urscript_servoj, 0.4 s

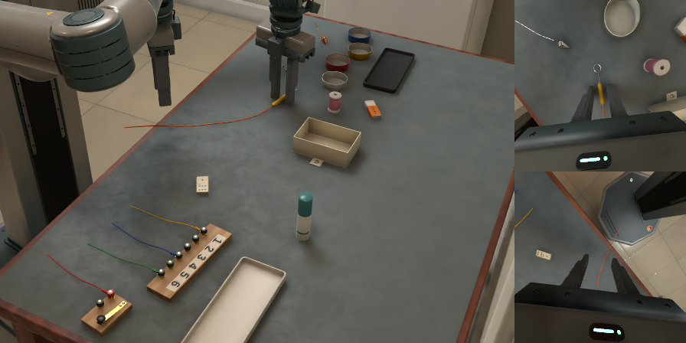R joints 101 7 -89 132 99 -85 74, 329 38 888, 0 0 -100, -78 63 0, 55. L joints 101 61 -110 131 87 -78 159, 453 300 794, 0 0 -100, 100 -2 0, 30. Torso joints 577. Camera 1187 -805 1653, -45 63 -63, 80 60 1
servoj([1.7580, 0.1135, -1.5466, 2.3044, 1.7350, -1.4831, 1.2912]) # right
rq_move(145) # right
servoj([1.7554, 1.0561, -1.9246, 2.2870, 1.5104, -1.3645, 2.7736]) # left
rq_move(196) # left
set_torso([0.577])

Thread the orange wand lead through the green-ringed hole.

servoj([1.6901, 0.0405, -1.6480, 2.2853, 1.6141, -1.4378, 1.5665]) # right
rq_move(154) # right
servoj([1.7739, 1.0585, -1.9131, 2.2895, 1.5350, -1.3800, 2.7706]) # left
